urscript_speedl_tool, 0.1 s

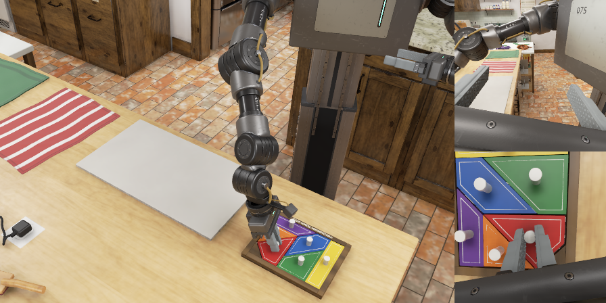R 156 972 806, 35 93 -13, -35 0 -94, 14. L 444 571 1083, -82 7 56, 56 25 79, 110. Camera 1006, 2 64 77, 100 -3 0

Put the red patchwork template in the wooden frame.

speedl(in_tool([0.000, 0.000, 0.000, 0.00, 0.00, 0.00]), a=5) # right
rq_move(194) # right
speedl(in_tool([0.000, 0.000, 0.000, 0.00, 0.00, 0.00]), a=5) # left
rq_move(0) # left
